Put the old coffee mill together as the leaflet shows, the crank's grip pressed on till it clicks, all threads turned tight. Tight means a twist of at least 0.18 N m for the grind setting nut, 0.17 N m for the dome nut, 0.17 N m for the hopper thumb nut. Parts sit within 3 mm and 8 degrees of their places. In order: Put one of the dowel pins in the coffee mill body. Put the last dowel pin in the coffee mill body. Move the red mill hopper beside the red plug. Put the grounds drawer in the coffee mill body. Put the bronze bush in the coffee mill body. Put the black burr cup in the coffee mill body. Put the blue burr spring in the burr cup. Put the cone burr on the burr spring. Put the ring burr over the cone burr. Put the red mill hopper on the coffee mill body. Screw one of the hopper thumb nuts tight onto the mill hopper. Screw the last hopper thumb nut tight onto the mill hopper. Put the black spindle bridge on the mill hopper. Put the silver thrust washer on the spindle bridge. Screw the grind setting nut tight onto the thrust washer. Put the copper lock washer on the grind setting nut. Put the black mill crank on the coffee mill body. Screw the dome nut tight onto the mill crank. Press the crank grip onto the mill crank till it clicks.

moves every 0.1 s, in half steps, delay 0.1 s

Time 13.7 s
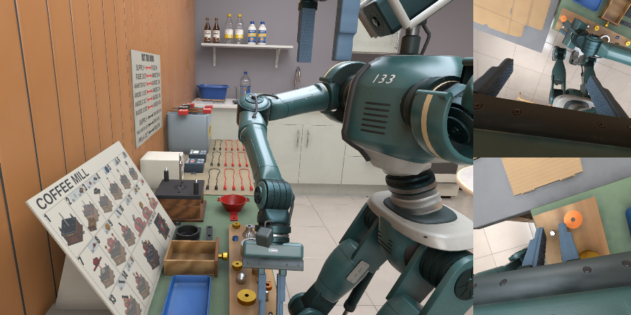C516 R520610372498589455400500504020e513528465 L529497363500600500484500599110e581474319

R500502500
R500500500500500500480
hold
hold
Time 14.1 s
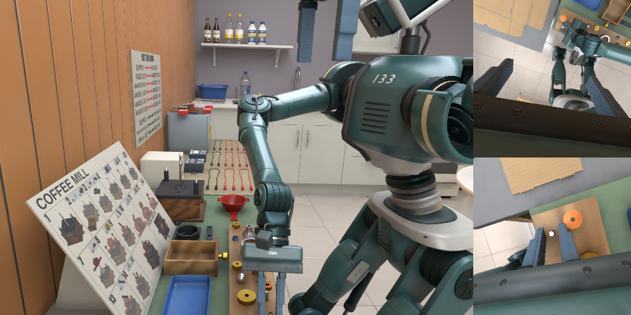C516 R520610372498589455400500504014e513529465 L529497363500600500484500599110e581474319

hold
hold
hold
R500498500
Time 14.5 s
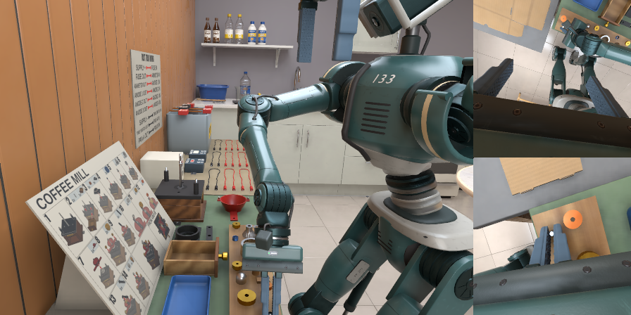C516 R520610372498589455400500504007e513529465 L529497363500600500484500599110e581474319

R500486500
R500472500
R495466509502504499500
R486470523502508499500
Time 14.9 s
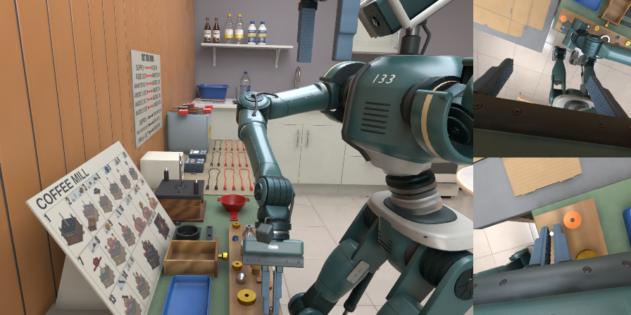C516 R520606372497589455400500505007e512525466 L529497363500600500484500599110e581474319

R473476550500518500500
R459480573500528500500
R452482587499532498500
R449484591499532498500
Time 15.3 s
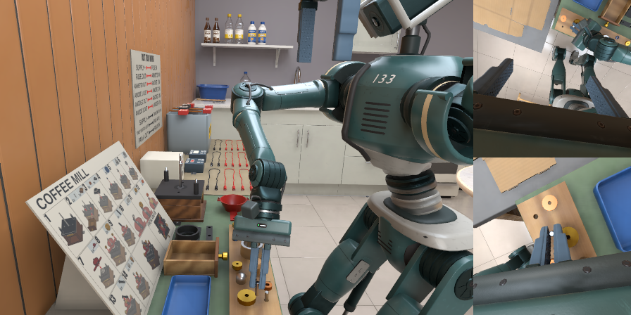C516 R512601387490589456403500523007e507520479 L529497363500600500484500599110e581474319

R450484592500534500500e488478581
R451486592502534499500e493476577
R451486590502532499500e498480574
R449486591500532500500e503488579
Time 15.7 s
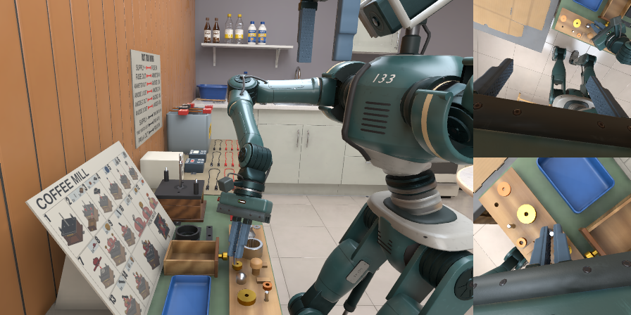C516 R500598407479589460412501547007e505516497 L529497363500600500484500599110e581474319

R449484591500534500500e507486575 L500498500
R450486592500534500500e512486575
R451484592503534501500e515486572
R451484592502534499500e518486570
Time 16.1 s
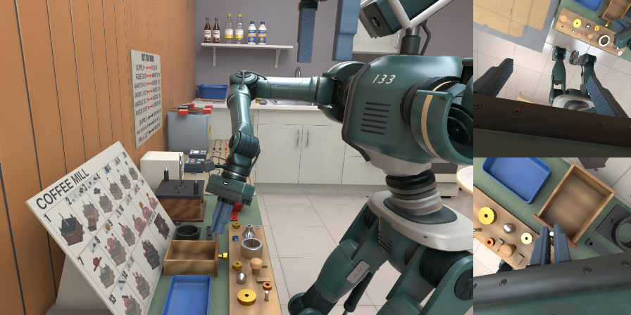C516 R489594427469589467427500568007e508513514 L529497363500600500484500599110e581474319

R450484592500534500500e522486569
R451486592500532500500e525492565
R451486592500532500500e526490558
R450484594500534500500
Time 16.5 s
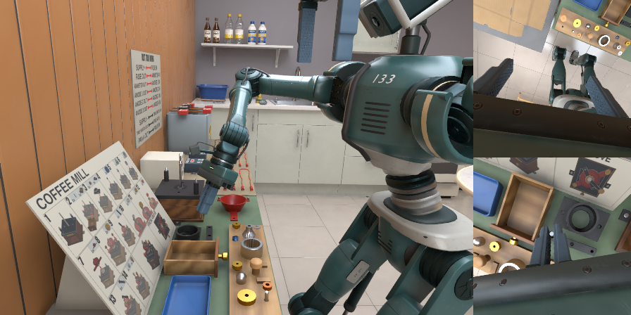C516 R478591447462589475446501584007e513510529 L529497363500600500484500599110e581474319

R451484592500534500500
R451484592500534500500
R452486594502534499500e528488542
R451486592502532499500e525486535
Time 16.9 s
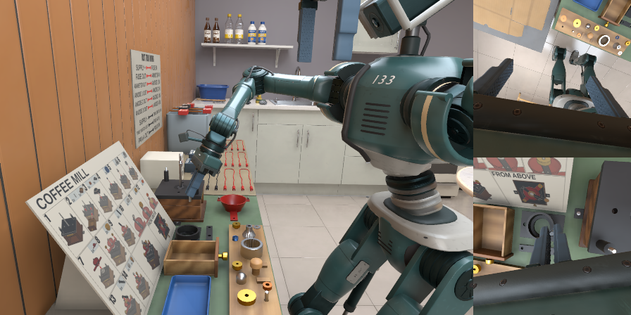C516 R467587468457589486469500595007e519509539 L529497363500600500484500599110e581475319

R455486584500530500500
R462492574501528502500
R475502554501520502500
R486510530500510500500
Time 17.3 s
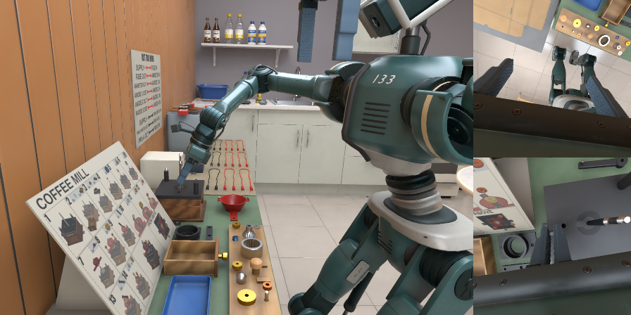C516 R458586484455589495489500599007e523509545 L529497363500600500484500599110e581474319

R492508512
hold
hold
hold
hold
